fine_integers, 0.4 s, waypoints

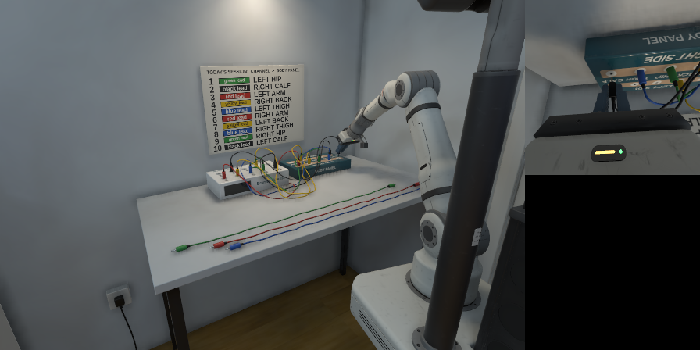R 777 -97 92, 64 13 -76, -20 98 0, 13. Base. Camera -399 573 427, 92 -22 -32, -24 -97 -4
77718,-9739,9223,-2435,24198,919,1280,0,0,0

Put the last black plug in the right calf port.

77777,-9738,8030,-2440,24202,922,0,-3,1,-5
